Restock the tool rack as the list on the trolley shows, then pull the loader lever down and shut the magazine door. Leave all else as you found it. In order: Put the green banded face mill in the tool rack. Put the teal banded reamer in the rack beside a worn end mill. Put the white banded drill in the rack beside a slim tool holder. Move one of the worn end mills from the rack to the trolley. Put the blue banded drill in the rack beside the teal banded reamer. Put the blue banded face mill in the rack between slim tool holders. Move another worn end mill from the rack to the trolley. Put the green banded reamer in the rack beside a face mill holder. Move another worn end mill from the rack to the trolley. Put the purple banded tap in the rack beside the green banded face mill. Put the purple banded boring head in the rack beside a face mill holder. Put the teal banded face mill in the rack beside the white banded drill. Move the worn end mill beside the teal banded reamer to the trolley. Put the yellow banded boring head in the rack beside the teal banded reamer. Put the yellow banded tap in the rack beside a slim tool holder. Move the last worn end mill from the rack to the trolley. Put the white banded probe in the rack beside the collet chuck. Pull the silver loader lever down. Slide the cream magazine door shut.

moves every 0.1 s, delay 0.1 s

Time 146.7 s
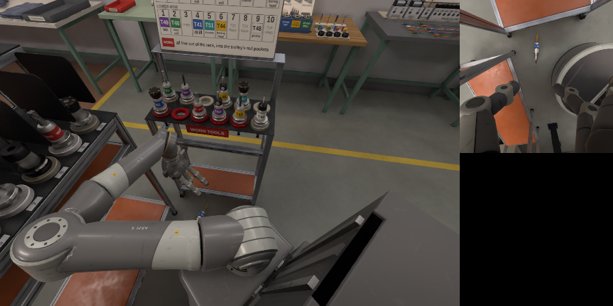C552 R441696362500600500590500457061t500457676i530625657m500541678r470625657e416600271 E460552

R500517500e500517500
R500516500e500517500
R500516500e500517500
R500515500e501516500
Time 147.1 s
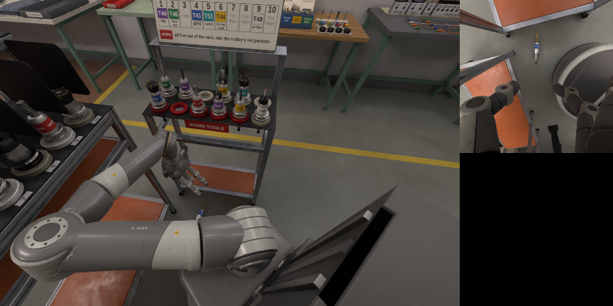C552 R441696362500600500590500457061t500457676i530625657m500541678r470625657e416600271 E460552

R500512500e501515499
R501506500e501509499
hold
hold
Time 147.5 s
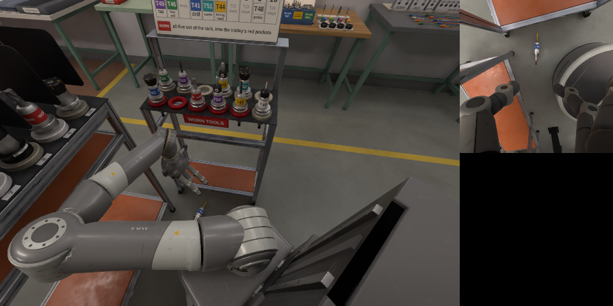C552 R441694362500600500590500457061t500457676i530625657m500541678r470625657e416599270 E460552

R500501500
hold
hold
R500509500
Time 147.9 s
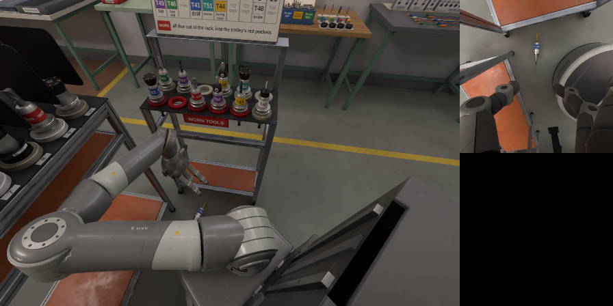C552 R441694362500600500590500457061t500457676i530625657m500541678r470625657e416599270 E460552

R500520500
R500535500
R500547500e495528508
R500558500e495538509
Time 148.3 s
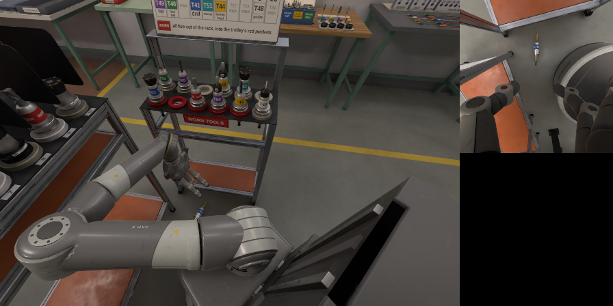C552 R441703362500600500590500457061t500457676i530625657m500541678r470625657e415603272 E460552

R500563500e496541509
R500565499
R500566499e500541509
R500567500e502543508
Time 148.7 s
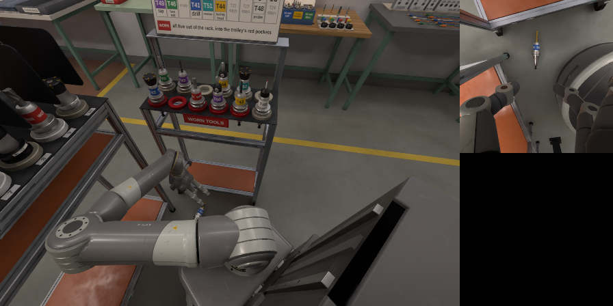C552 R441730362500600500590499457061t500457676i530625657m500541678r470625657e414620277 E460552

R500566500e505545509
R500566499e507543509
R500566500e510545510
R500566500e510536518
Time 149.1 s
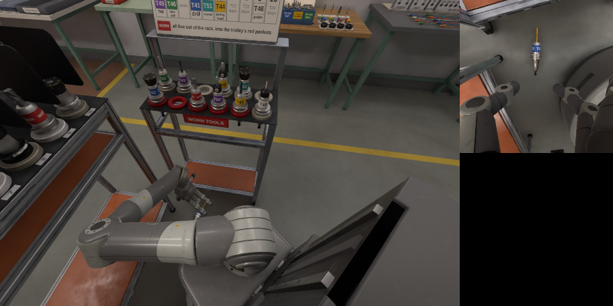C552 R441759362500600499590499457061t500457676i530625657m500541678r470625657e416639282 E460552

R500565499e508521528
R499559499e509518532
R499552500e510516530
R499538500e508510525
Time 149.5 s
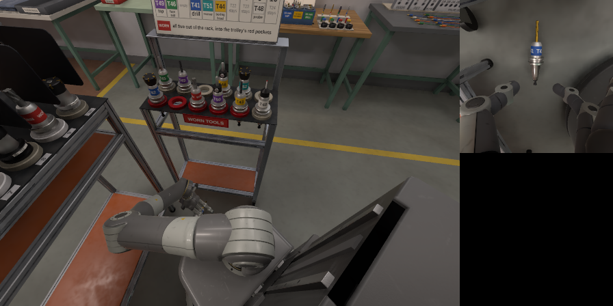C552 R441788362500600499590499457061t500457676i530625657m500541678r470625657e420652293 E460552

R500524500e506505518
R499511500e503502510
hold
hold
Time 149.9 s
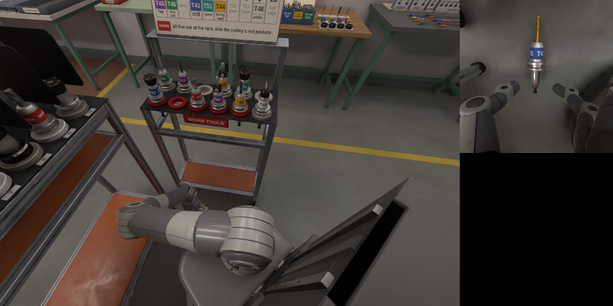C552 R441800362500600500590500457061t500457676i530625657m500541678r470625657e423655301 E460552

hold
hold
R500504500e500505500
R500513500e500513500
R501521500e501520501
